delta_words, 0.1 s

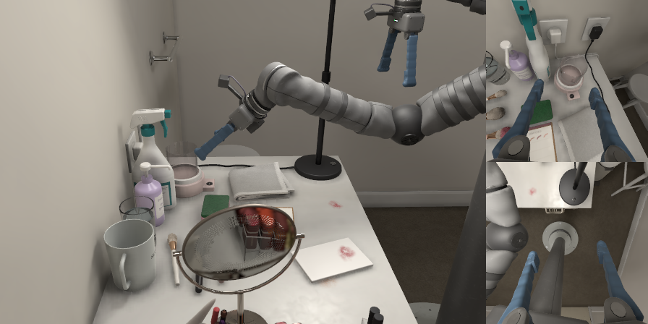R 407 334 1134, 0 100 0, -19 0 98, 124. L -79 476 1005, -65 71 27, 37 -1 93, 99. Camera 637, 0 47 88, 100 0 0

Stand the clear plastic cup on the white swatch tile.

R right 0 L left 14 down 5 away 16 tipaway 1 cw 2 tipleft 4
